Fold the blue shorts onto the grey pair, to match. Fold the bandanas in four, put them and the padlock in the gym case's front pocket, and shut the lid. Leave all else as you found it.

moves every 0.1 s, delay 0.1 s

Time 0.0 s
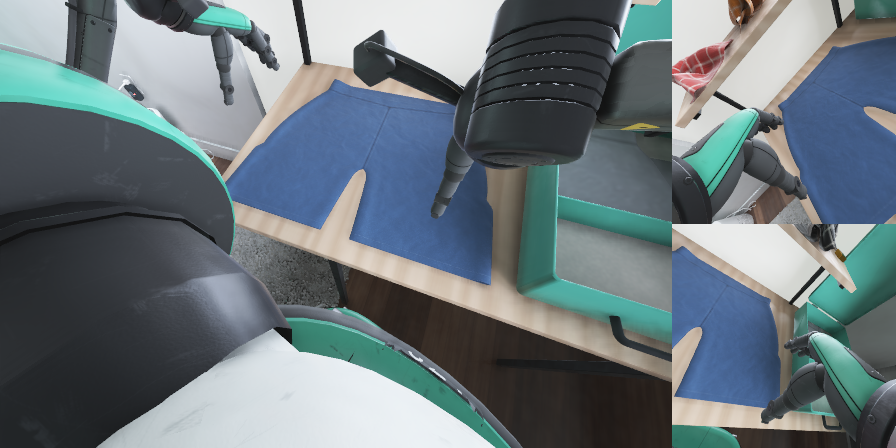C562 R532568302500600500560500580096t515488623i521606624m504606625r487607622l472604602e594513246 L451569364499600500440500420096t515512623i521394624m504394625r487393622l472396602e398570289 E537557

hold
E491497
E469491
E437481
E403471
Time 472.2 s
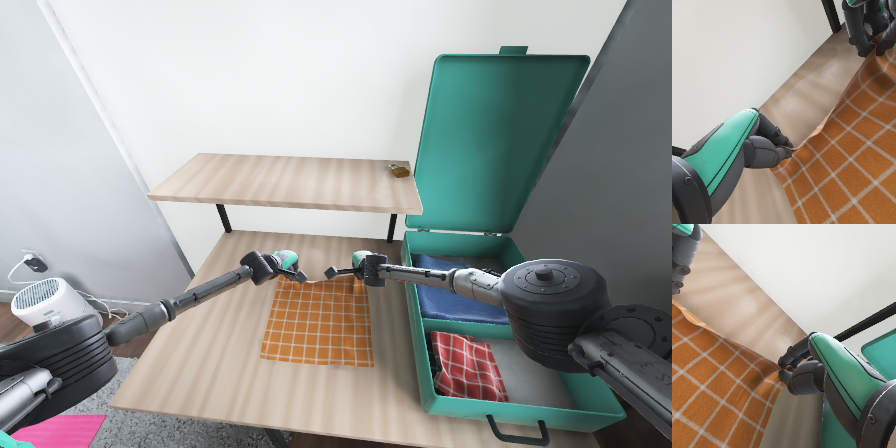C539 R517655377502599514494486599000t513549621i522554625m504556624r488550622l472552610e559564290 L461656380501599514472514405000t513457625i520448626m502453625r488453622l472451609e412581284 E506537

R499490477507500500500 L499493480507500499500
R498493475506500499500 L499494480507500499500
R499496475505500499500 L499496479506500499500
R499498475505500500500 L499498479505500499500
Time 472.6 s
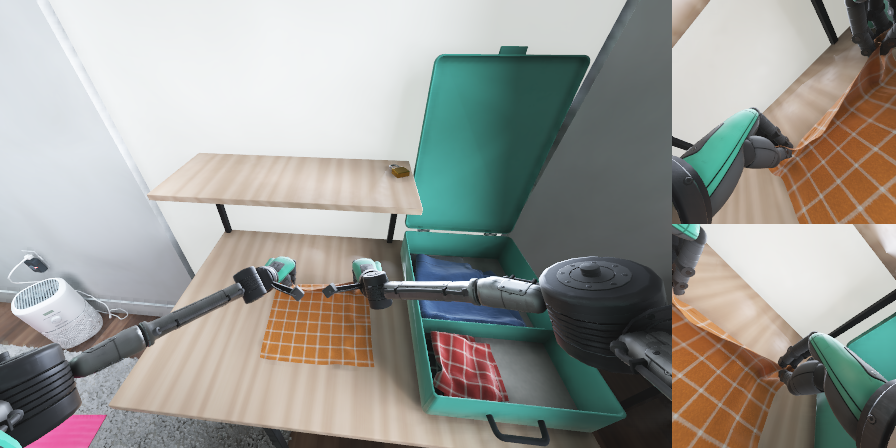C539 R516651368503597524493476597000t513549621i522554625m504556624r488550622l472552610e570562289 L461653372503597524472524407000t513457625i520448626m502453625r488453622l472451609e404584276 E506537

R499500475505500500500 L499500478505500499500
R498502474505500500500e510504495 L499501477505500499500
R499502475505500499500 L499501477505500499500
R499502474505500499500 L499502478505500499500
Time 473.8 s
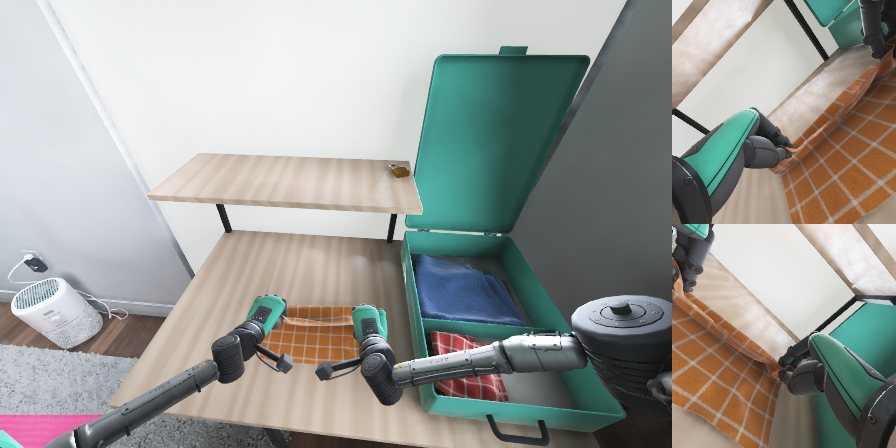C539 R514654337505590543493458590000t513549621i522554625m504556624r488550622l472552610e580570281 L459656345505590543473542414000t513457625i520448626m502453625r488453622l472451609e395591247 E506537

R499507478503500500500 L499505479503500500500
R499506482502500499500e498507497 L500504482
R499504486502500499500e498504499 L500504486502500500500
R499502491 L499502492
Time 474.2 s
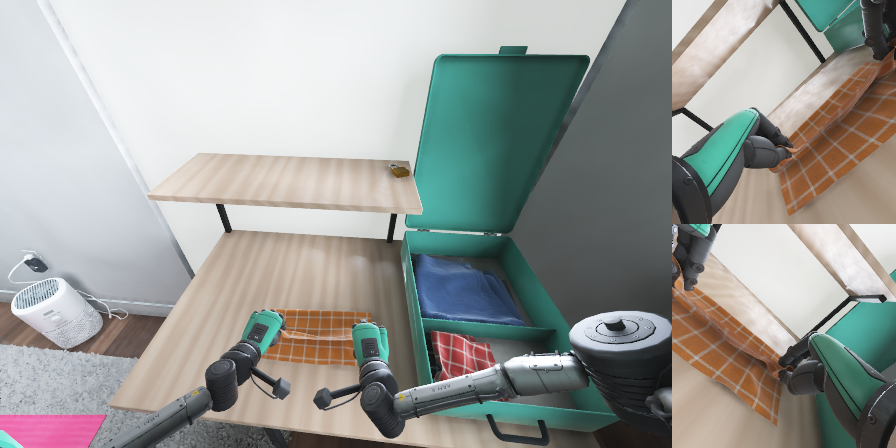C539 R514656329506589546492454589000t513549621i522554625m504556624r488550622l472552610e580574279 L458657337505589546472546415000t513457625i520448626m502453625r488453622l472451609e395592238 E506537

R500502495 L500501496
L500500499
hold
hold
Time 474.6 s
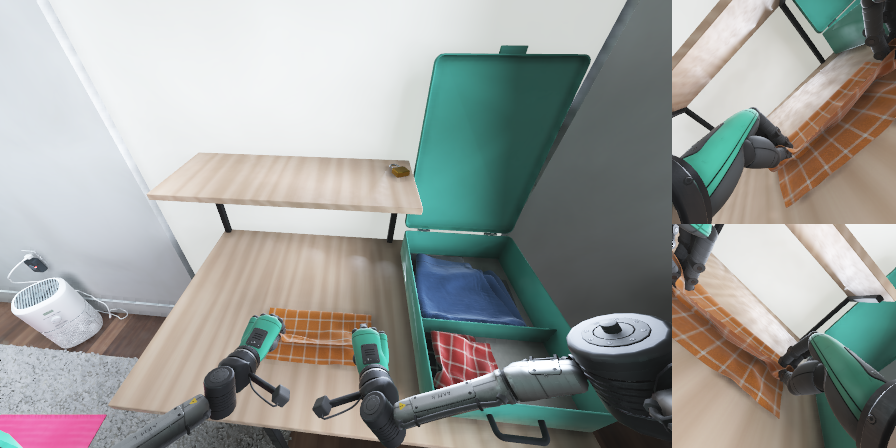C539 R513657327506588547492454588000t513549621i522554625m504556624r488550622l472552610e580574278 L458658336505588547472546416000t513457625i520448626m502453625r488453622l472451609e396592235 E506537

hold
R499501498501500500500 L500500498501500499500e500500499
R499502497502500500500 L500501497502499499500e503501495
R499504494504500500500 L500503494504499499500e508505487
R500505492506500500500e498513491 L500505492506499499500e512507481
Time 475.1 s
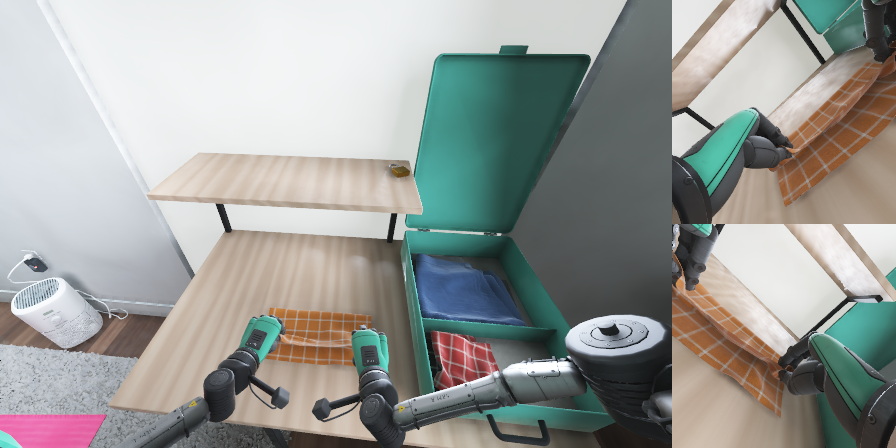C539 R513658326506588548492453588000t513549621i522554625m504556624r488550622l472552610e579575278 L458658335506588548473548416000t513457625i520448626m502453625r488453622l472451609e396593235 E506537

R500507489508500500500e498518487 L500506490507500499500
R500507490508500499500e497516488 L501505491507500499500
R499505492506500499500e496511492 L501504493505500500500
R499503495503500500500 L501503495503500500500
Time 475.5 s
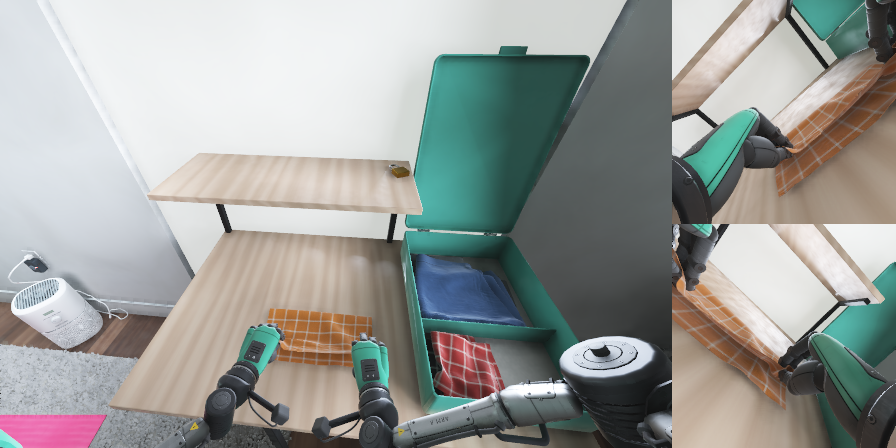C539 R513660323506583556492444583000t513549621i522554625m504556624r488550622l472552610e578581274 L458660332507583556474555421000t513457625i520448626m502453625r488453622l472451609e400595227 E506537

L500501498502500500500
L500501499
hold
hold
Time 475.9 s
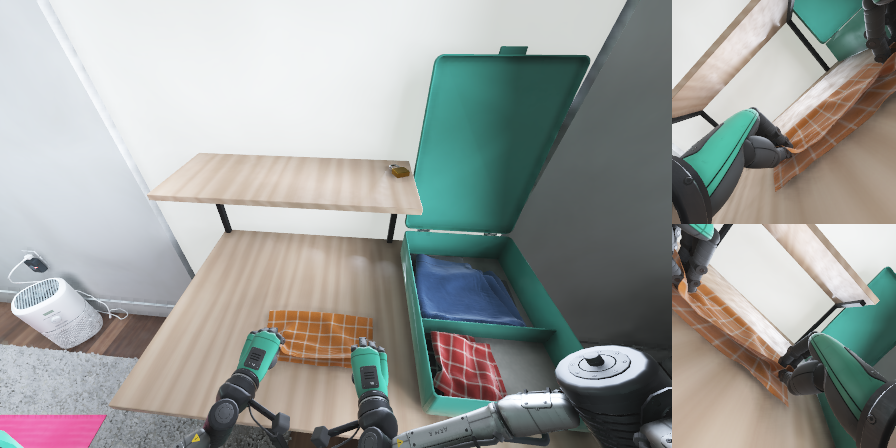C539 R513661321506581558492442581000t513549621i522554625m504556624r488550622l472552610e577583273 L458661331507581558474558423000t513457625i520448626m502453625r488453622l472451609e401596226 E506537

R500499501 L500499501t505470485
R500499502t504511494i498489495m500495498r500502500l500502500 L500498502t504477490i500515494m502506497r500499500l500499500
R500499502t503496501i499499499m500501500r500507500l500506500 L500498502t503494496i501501499m502495500r499494501l500494500
R500498502t502488503i499504500m500502501 L501498502t501500500i500500499m502496500r500496500l500495500
R500498502t502481503i500510500m500507501r500508500l500512500 L501498502t500507500i499494499m501491500r500490500l499492500
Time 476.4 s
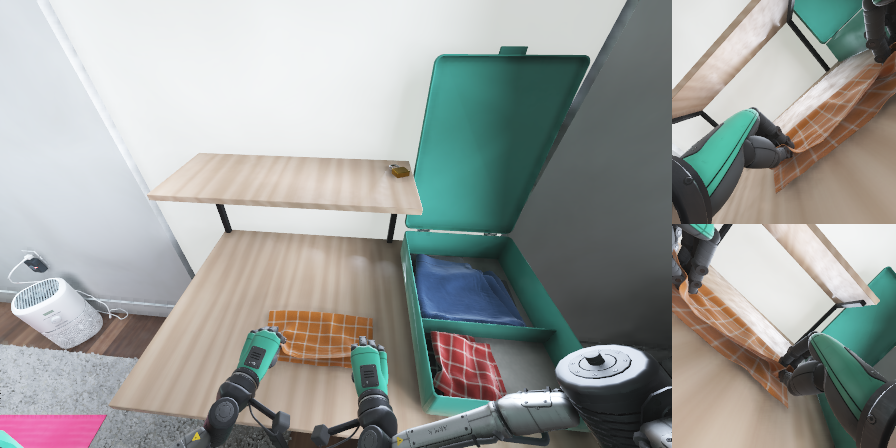C539 R513661322506581558492442581000t513548621i521554625m504556624r488552622l472554610e577583273 L458661331507581558474558423000t515457625i523448626m503451626r487451622l472449609e401596226 E506537

R500498502t503486503i500506500m500503501r500504500l500505500 L501498502t501505500i499498499m501496499r500497499l500497500
R500498503t501489501i500508500m500506500r500508500l501506500 L500498502t501510500i499493499m501492499r500493500l501494500
Rt500497500i500503500m500503500r500505500l500504500 L500498502t500503500i499498500m500498500r500498500l501497500
R500499502t499495500i500506500m500507500r500508500l500507500 L501498502t500507500i500494500m500494500r500493500l500493500
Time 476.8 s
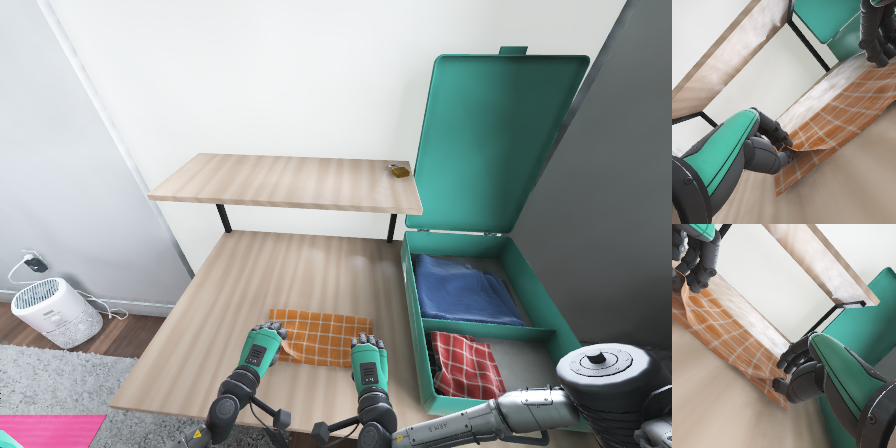C539 R513660323506581558492442581017t516530624i521562625m504562625r488561622l472563610e578582273 L459660332507581558474558423004t515463624i521443625m504443625r487444621l472442609e401596227 E506537

R500499502l500506500 L501498502t500509500i500491500m499491500r500489500l500490500
Rt500497500 Lt500509500i500491500m500491500r500491500l500490500
Lr500494500
R500499500
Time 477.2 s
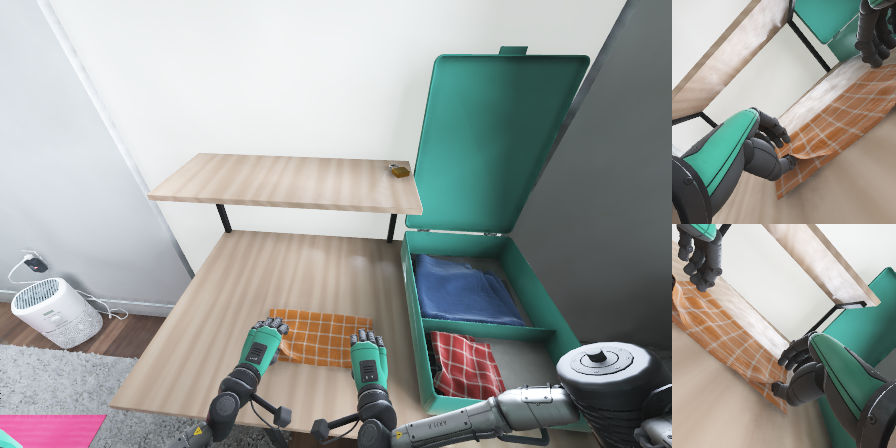C539 R513660324506581558492442581027t515526624i521568625m504568625r487568622l472570610e578582274 L459659333507581558474558423023t515472624i521434625m504434625r487433622l473432609e402596227 E506537

hold
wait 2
R500500499 L500500499
R500499498t500499500r500501500l500501500 L499499498m500499500r500499500
R500498496 L498498494
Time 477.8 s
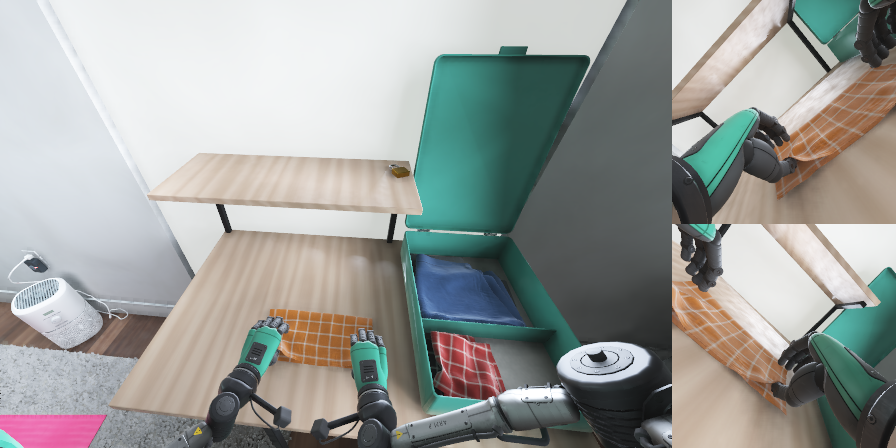C539 R513660324506581558492442581028t515526624i521568625m504568625r487568622l473570610e578582274 L459659332507581558474558423028t515475624i521432625m504432625r487431622l473429609e402596227 E506537

R501497494i500501500m500501500r500501500 L498497490t500501500i500499500l500499500
R501496492t500499500 L496496486
R500493490499499500500t500498500i500502500m500502500r500502500l500502500 L494493485t500502500i500498500m500499500r500499500l500498500
R500490491497499499500 L492490487499500500500
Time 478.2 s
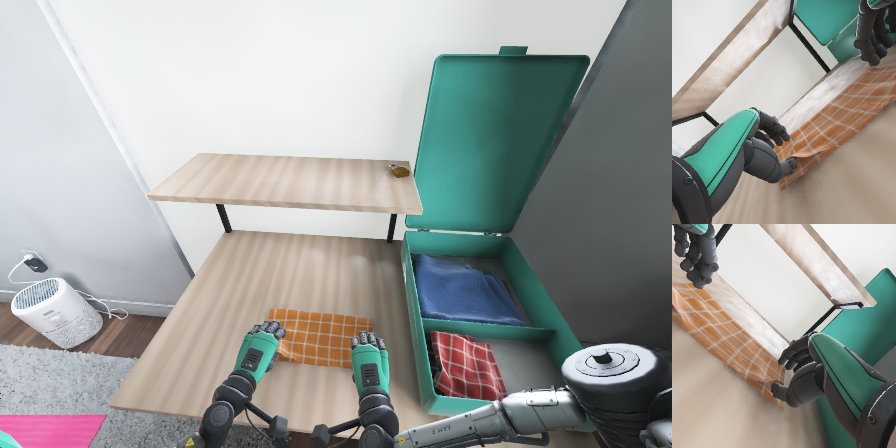C539 R513658321506581558492442581030t515525624i521569625m504569625r487570622l473571610e579582273 L458658328507581558474558423029t515475624i521431625m504431625r487431622l473429609e400594224 E506537

R500487493495498499500t500497500i500503500m500503500r500503500l500503500 L490487490498500500500t500502500i500498500m500498500r500498500l500498500
R500484495493498499500e511485506 L488485494497500500500
R500482497492497499500t500497500i500503500m500503500r500503500l500503500e512482507 L487483497496500500500m500498500r500498500
R500482498492496499500t500497500e513482506 L486483500496500501500t500501500l500499500
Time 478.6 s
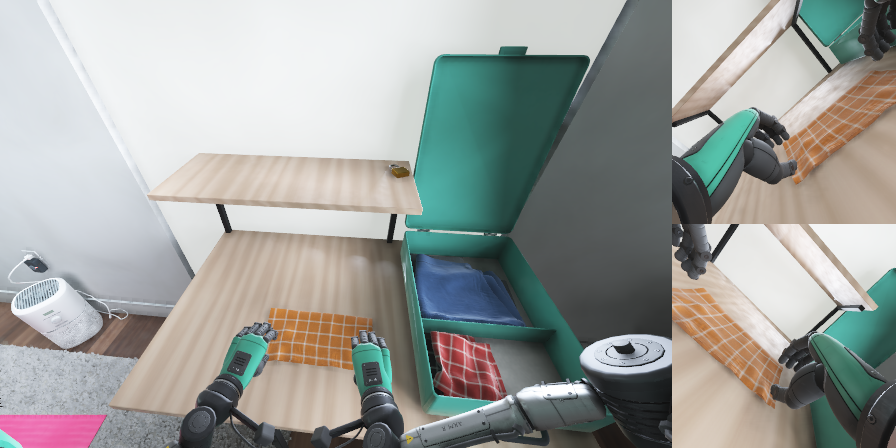C539 R513653318506585552489449585035t515522624i521572625m504572625r487573622l473574610e583578274 L453653324507583556474555421033t515477624i521429625m504429625r487429622l473427609e394589222 E506537

R499483499492495499500t500497500i500503500m500502500r500503500l500503500 L485483503497500501500t500501500i500499500
R498485501492494498500m500502500 L484485506497500501500l500499500
R498487504492493498500t500497500i500503500m500503500r500502500l500503500 L484486509497501501500t500501500i500499500m500499500r500499500l500499500
R497489505493492498500 L484488512497502501500
